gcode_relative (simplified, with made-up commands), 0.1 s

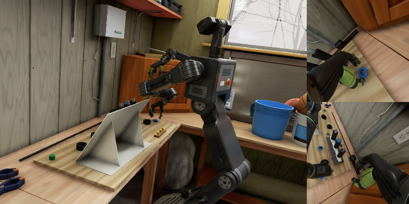R 517 -127 330, 0 1 -100, 55 84 1, 35, tips 15 22 124, 24 72 126, 6 72 126, -10 40 66, -22 39 60. L 431 -82 58, 0 1 -100, -98 -19 0, 49, tips 15 -15 124, 24 -79 125, 6 -79 125, -10 -40 66, -22 -39 60. Base. Camera -572 1315 584, 58 -78 -24, -78 -62 12

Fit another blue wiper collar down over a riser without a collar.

T1 G91 G1 X0.0 Y0.0 Z0.0 A0.0 B0.0 C0.0 S34.4
T2 G91 G1 X-0.1 Y-0.6 Z-3.5 A-0.3 B-0.1 C0.0 S49.4
